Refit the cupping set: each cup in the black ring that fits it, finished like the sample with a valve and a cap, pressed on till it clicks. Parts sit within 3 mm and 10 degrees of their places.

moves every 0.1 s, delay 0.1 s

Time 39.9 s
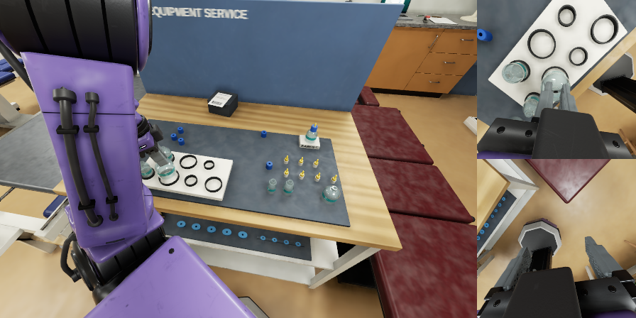C547 R616592248500600500571500429094e616556167 L442613351519598508539500408016e472506295 E541548

L500512500e502504510
L500516500e504506514
L500515500e506507515
L500512500e505505512
L500509500e505505510
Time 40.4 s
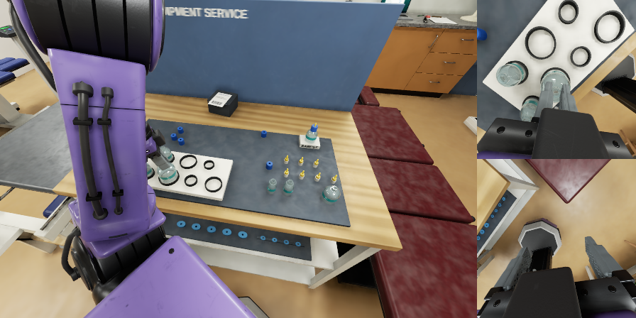C547 R616592248500600500571500429094e616556167 L442618351519598508539500408016e473508299 E541548

hold
L500502500
hold
hold
L500500500500500500525
hold
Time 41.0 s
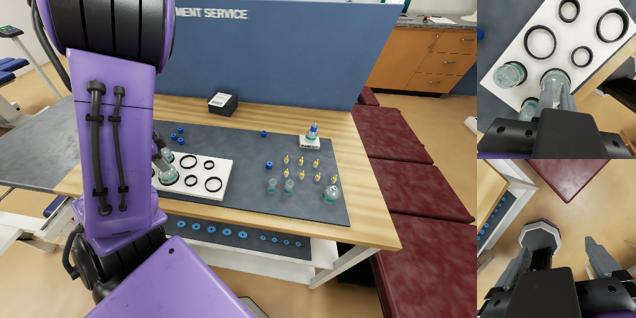C547 R616592248500600500571500429094e616556167 L442620351519598508539500408018e474509302 E541548

hold
hold
L500495499e505500498
L500486499e514501494
L498479500500498500500e518502491
L496477501500496500500e514501491
